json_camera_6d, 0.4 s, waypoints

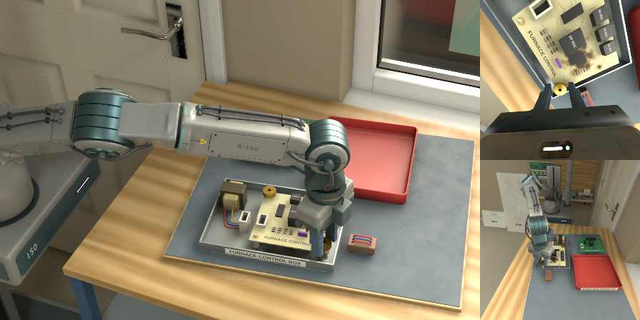R 150 146 1424, 5 75 66, 62 -54 56, 34. Base. Camera 1122, -5 -74 -67
{"arm": {"position": [0.150, 0.146, 1.424], "rotation": [-0.779, -0.384, 0.496, 0.625, -0.544, 0.560], "gripper": 0.034}, "base": [0.000, 0.000, 0.000]}

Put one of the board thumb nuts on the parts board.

{"arm": {"position": [0.150, 0.146, 1.424], "rotation": [-0.013, -0.666, 0.746, 0.999, -0.048, -0.025], "gripper": 0.034}, "base": [0.000, 0.000, 0.000]}
